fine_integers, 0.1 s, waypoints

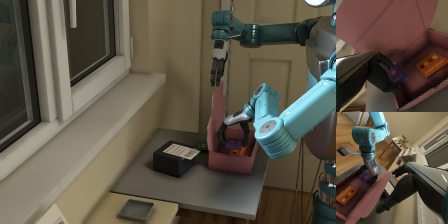R 461 -65 306, 2 3 -100, 17 98 3, 96, tips 15 -13 123, 21 106 124, 4 106 125. L 401 41 101, 0 0 -100, -98 19 0, 51, tips 15 -11 124, 21 -76 125, 4 -77 125. Base. Camera 486 1638 890, 9 -92 -39, -100 -9 0
46093,-6480,30629,2713,31133,508,9600,1509,-1256,12288,2147,10561,12409,426,10630,12537,40068,4139,10101,20008,-24161,21,5090,1536,-1059,12427,2138,-7625,12490,428,-7673,12521,0,0,0

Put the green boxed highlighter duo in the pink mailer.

51257,-8006,24629,2135,31964,401,9540,1519,-1278,12289,2135,10523,12431,431,10649,12535,40142,3343,9701,19929,-24199,27,3693,1623,-2721,12235,2105,-6539,12305,432,-7005,12382,-18,23,1
